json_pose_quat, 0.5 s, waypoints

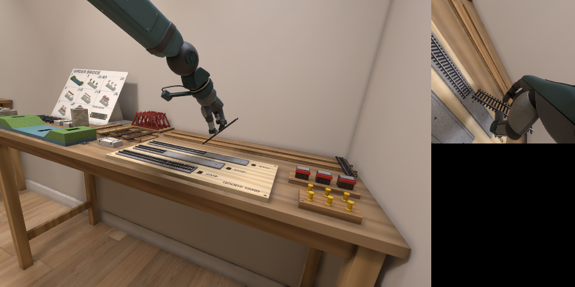R 299 -749 91, -26 -29 -92, 70 -72 3, 14, tips 18 26 107, 17 65 108, 6 45 65. Base. Camera -234 -501 226, 88 -39 -27, -38 -92 8
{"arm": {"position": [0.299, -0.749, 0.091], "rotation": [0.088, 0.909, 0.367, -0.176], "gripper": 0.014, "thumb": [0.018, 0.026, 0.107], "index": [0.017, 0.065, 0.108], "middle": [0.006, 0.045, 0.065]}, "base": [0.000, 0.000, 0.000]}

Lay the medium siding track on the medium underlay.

{"arm": {"position": [0.289, -0.768, 0.044], "rotation": [0.098, 0.903, 0.372, -0.191], "gripper": 0.000, "thumb": [0.018, 0.028, 0.106], "index": [0.018, 0.061, 0.107]}}
